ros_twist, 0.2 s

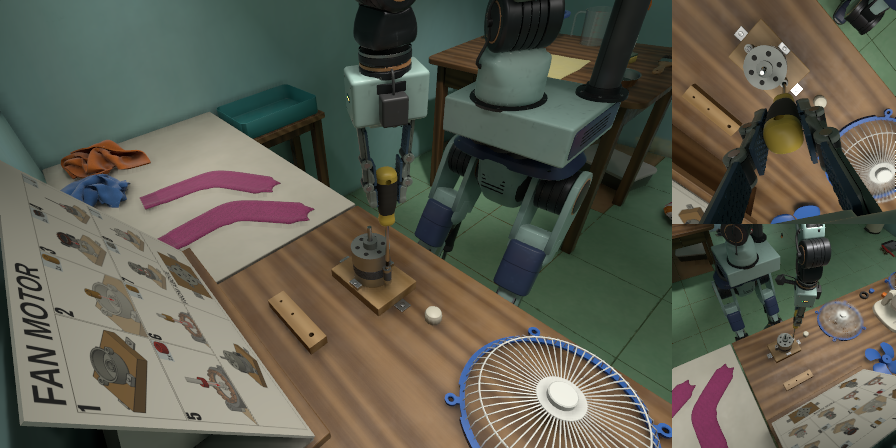R 438 44 1005, -2 -2 -100, -85 53 0, 31. Base. Camera 789 385 1338, -46 -63 -63, -76 65 -10

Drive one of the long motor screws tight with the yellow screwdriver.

twist: {linear: {x: 0.002, y: 0.000, z: 0.000}, angular: {x: 0.00, y: 0.00, z: -0.01}}
gripper: {position: 0.020}
cmd_vel: {linear: {x: 0.000, y: 0.000}, angular: {z: 0.00}}
